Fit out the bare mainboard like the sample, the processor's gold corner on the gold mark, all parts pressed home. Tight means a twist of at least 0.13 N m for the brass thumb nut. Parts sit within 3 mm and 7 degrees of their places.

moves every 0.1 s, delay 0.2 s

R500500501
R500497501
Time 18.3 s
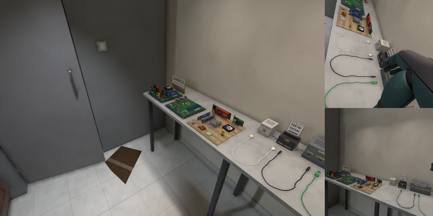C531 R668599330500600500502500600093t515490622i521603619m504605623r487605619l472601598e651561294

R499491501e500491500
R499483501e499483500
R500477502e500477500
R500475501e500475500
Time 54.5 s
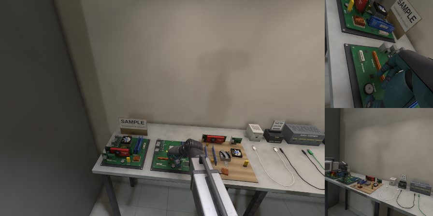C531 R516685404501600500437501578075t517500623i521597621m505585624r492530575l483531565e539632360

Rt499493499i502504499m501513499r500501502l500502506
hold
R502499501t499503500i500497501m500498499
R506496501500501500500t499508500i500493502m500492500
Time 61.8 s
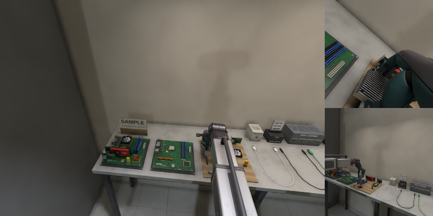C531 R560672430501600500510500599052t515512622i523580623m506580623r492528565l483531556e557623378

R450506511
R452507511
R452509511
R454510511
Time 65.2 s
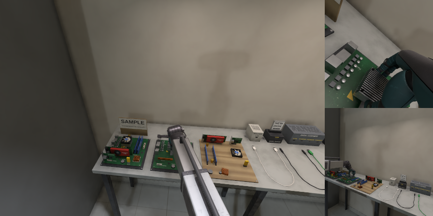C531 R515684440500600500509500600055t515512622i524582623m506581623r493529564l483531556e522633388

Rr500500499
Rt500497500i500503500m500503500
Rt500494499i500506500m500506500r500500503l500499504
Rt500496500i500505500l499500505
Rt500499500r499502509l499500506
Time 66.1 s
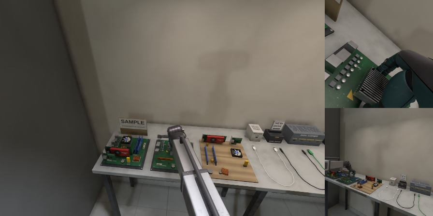C531 R515684440500600500509500600067t515506622i524588623m506588623r492530574l482531564e522632387

R500489500l500501502
R500494500r500500501l500501503
Rl500501502
hold
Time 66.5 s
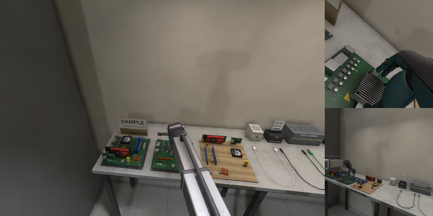C531 R515679440500600500509500600066t515507622i524588623m506588623r491531578l482532569e522628387

Rl500500501
R502499501t500502500i500497500m500498500
R504495500500502500500t500506500i500494500m500495500
R509490498500505500500t500509500i500491500m500492500
R522488495500514500500t500510500i500490500m500490500
R536489492500524500500t500508500i500489500m500489500
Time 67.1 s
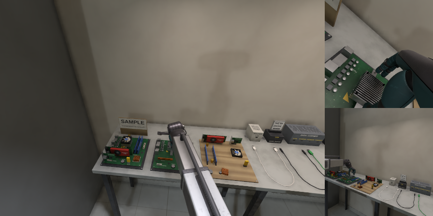C531 R516678440500600500511500599059t515510622i524584623m506585623r491531579l482532570e522627387

R544493490500530500500t500506500i500489500m500489500
R547496490499532500500t500505500i500489500m500489500
R549498489499533500500t500505500i500494500m500494500
R550500489500534499500t499506500i500495500m500494500
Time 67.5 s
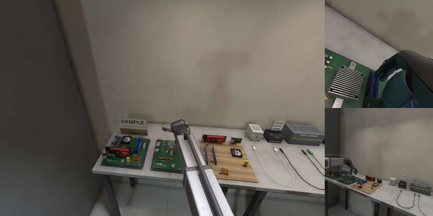C531 R534674436499600500552500585033t516521622i524568623m506570623r491531579l482532570e528624385

R549502489500533499500t499508500i500497500m500495500
R550503489499534499500t500505500i500497500
R549504489499534499500t500506500
R548504490499533499500t500504499i500498500m500498499r500500499
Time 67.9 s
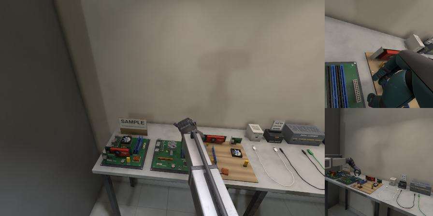C531 R553674431499600501584500554021t515527623i524564623m506563623r491531579l482532570e537624389

R547505490499532499500i500499500m500500499
R544507490499529499500i500501500
R532507493499521499500t500501500i500501500m500501500
R520506496499514499500
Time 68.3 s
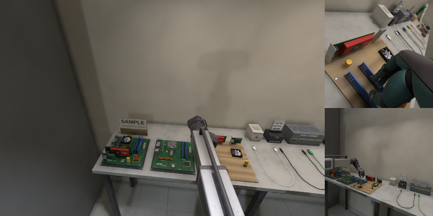C531 R574676427500600501600500508015t515532622i524562623m506562622r491531578l482532570e549626396

R509503498499507500500
R503501500
hold
hold
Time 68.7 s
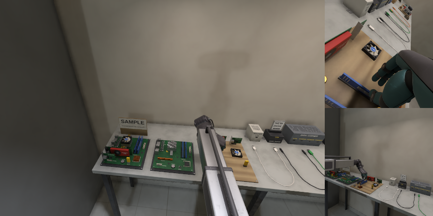C531 R581678425500600500600500490015t515533622i524563623m506562622r491531578l482532570e553627399

R500505501
R500510501
R500512501
R500513501501500499500
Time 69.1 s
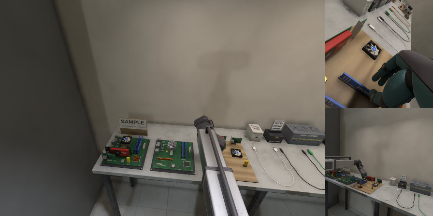C531 R581681425500600500600500490015t515533622i524563623m506562622r491531578l482532570e553629399

R500513501
R501511500
R501508500
R501505500
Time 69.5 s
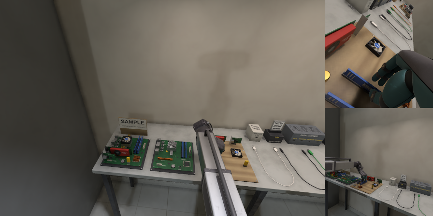C531 R581686425501600501600499490015t515533622i524563623m506562622r491531578l482532570e553634399

R500503501
hold
hold
hold
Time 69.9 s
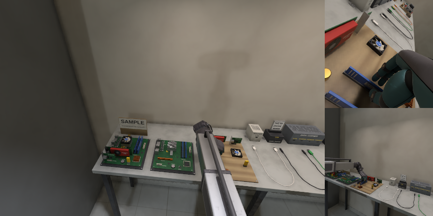C531 R581687426501600501600499490015t515533622i524563623m506562622r491531578l482532570e553635399

Rt500503500i500498500m500497500
Rt500505500i500497499m500496500
Rm500496500
Rt500504500i500498499m500496500
Rt500504500i500500501m500496500
Rt500504500i500501501m500496500
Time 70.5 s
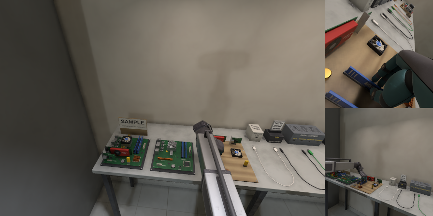C531 R581687426501600501600499490006t515538622i524559622m506558622r491531578l482532570e553635399

Rt500502500m500496500
R501500500t500499500i500498500m500501500
Ri500496499
Ri500495499
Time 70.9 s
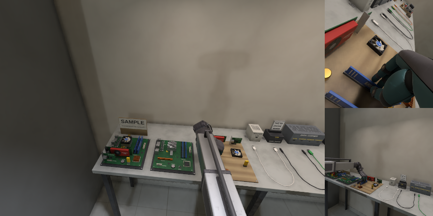C531 R581687426501600501600499490004t515539622i524560622m507556623r491531578l482532570e553635399

Ri500496499
Ri500497499
Rt500502499i499500500m500499500
Rt503524488i497490496m499488494r500500497l501500498
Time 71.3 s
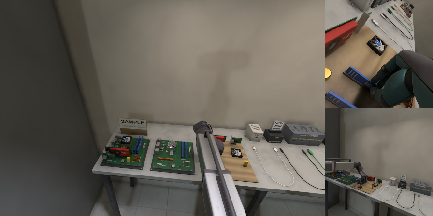C531 R581687426501600501600499490003t515538622i524555621m507557623r491531578l482532570e553635399

Rt507542471i495479490m498478486r500499496l501499496
Rt511549457i494470484m497472480r500499496l502499496
Ri494471484r500499496l502499496
R500497500r500499496l502500496
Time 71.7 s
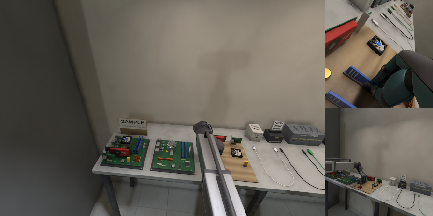C531 R581687426501600501600499490000t515542620i523554621m506554622r491530575l482531567e553635399

R500493500t510547459r500499496l501499496
R499488500500498500500r500499496l501499496
R498482501499494500500r500499496l500499496
R495480502499487500500r500499496
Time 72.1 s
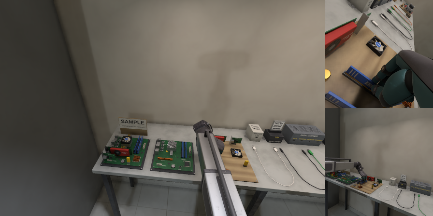C531 R581685426501600501600499491000t515542620i523554621m506554622r492529572l484531562e553633398

R490482503500479500500r500499496
R487485503500473500500r500500496l500501499
R486489504500469500500
R485493504500467501500
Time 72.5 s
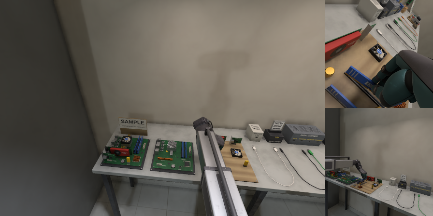C531 R577676426501600500598499521000t515542620i523554621m506554622r492528567l483530558e550626392

R484495504501467501500t510546459i493470483r500500497l501500499
R484496504501467500500
R485498505500467500500
R485499505500467501500
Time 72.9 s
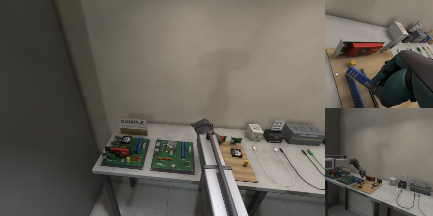C531 R570673428501600500575499566000t515542620i523554621m506554622r492528565l483531556e551623382

R485499505501466501500
R485500504501466501500
R485501504500467501500
R485501505500467501500
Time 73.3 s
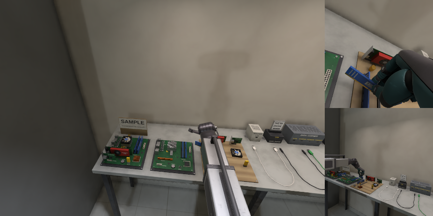C531 R564673430501600500539499592000t515542620i523554621m506554622r492528565l484531556e556623377

R485501505500467501500
R485502505500467501500
R485503505500466501500
R485504505500467501500
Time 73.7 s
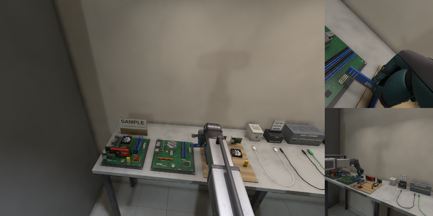C531 R556673432502600500484500599000t515542620i523554621m506554622r492528565l484531556e561623379

R484504505499467502500
R485504505499466502500
R485505505499467501500t510546461r500501498
R485506505499467501500
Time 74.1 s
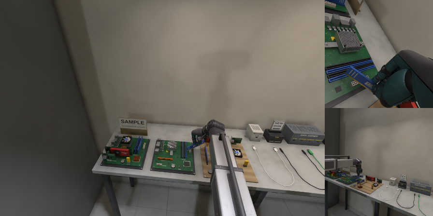C531 R550675433501600500443500582000t515542620i523554621m506554622r492528565l484531556e566625389

R485506505499466501500
R486507505499467501500
R486508504499469501500
R488508503499475501500
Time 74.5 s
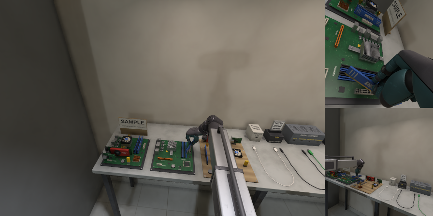C531 R542678435501600501407501538000t515542620i523554621m506554622r492529564l484531556e566627403

R492507503499484501500
R496505502500491500500
hold
hold
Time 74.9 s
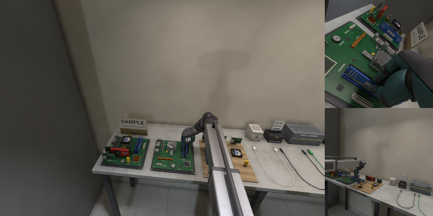C531 R538681436501600500401501512000t515542620i523554621m506554622r492529564l484531556e564629411

hold
R502502500499500505500
R502504500499500509500
R501505500
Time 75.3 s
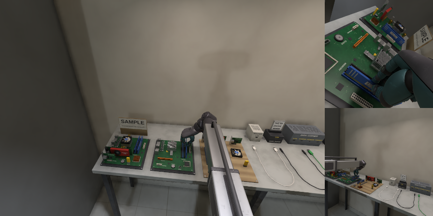C531 R538681436500600500401500510000t515542620i523554621m506554622r492529564l484531556e565631412

R500504500
R500504500
R501504500
R501504500
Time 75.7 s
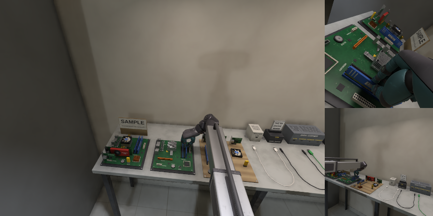C531 R538683436493600499401493510000t515542620i523554621m506554622r492529564l484531556e567634412

R501505500
Rt509545462
hold
hold
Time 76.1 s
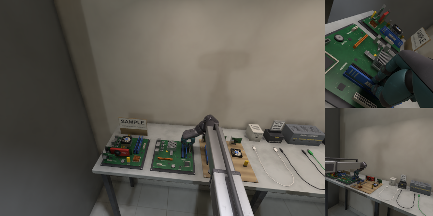C531 R538684436493600500401493510000t515542620i523554621m506554622r492529564l484531556e567634412

R501504502
R501505503
R501506502
R501508502
R501511502
R501512502
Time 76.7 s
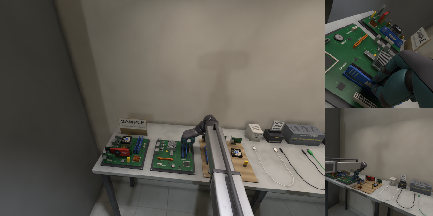C531 R538684437493600500401493510000t515542620i523554621m506554622r492529564l484531556e568635413

R501514501t511547457i493472484
R501515501
R501514501499500500500
R501512500
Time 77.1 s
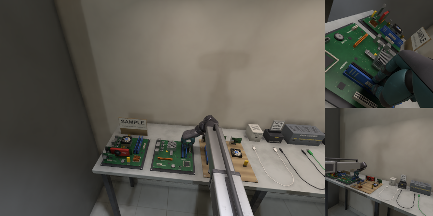C531 R538686437493600500401493510000t515543620i524554621m506554622r492529564l484531556e568636413

R500506500
R499500500
R499499500
hold
